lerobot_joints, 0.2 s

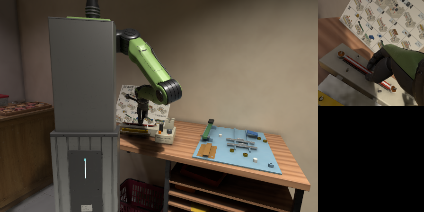R joints -50 30 142 -59 41, 225 -229 898, -4 7 -100, 98 -20 -5, 15, tips 15 32 125, 24 62 125, 6 63 125, -10 40 66. Torso joints 804. Base. Camera -941 -207 1235, 97 -11 -20, -11 -99 4
{"j1.pos": -49.7, "j2.pos": 29.7, "j3.pos": 141.9, "j4.pos": -59.2, "j5.pos": 41.3, "grip.pos": 16, "thumb_x.pos": 14.7, "thumb_y.pos": 31.8, "thumb_z.pos": 124.7, "index_x.pos": 23.5, "index_y.pos": 61.8, "index_z.pos": 125.2, "middle_x.pos": 6.3, "middle_y.pos": 62.7, "middle_z.pos": 125.3, "ring_x.pos": -10.1, "ring_y.pos": 40.4, "ring_z.pos": 66.0, "t1.pos": 803.5, "forward.pos": 0.0, "left.pos": 0.0, "turn_left.pos": 0.0}

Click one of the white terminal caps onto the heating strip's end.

{"j1.pos": -52.8, "j2.pos": 37.8, "j3.pos": 143.4, "j4.pos": -55.5, "j5.pos": 50.9, "grip.pos": 16, "thumb_x.pos": 14.7, "thumb_y.pos": 31.9, "thumb_z.pos": 124.7, "index_x.pos": 23.5, "index_y.pos": 61.9, "index_z.pos": 125.2, "middle_x.pos": 6.3, "middle_y.pos": 62.4, "middle_z.pos": 125.2, "ring_x.pos": -10.1, "ring_y.pos": 40.4, "ring_z.pos": 65.6, "t1.pos": 803.7, "forward.pos": 0.0, "left.pos": 0.0, "turn_left.pos": 0.0}
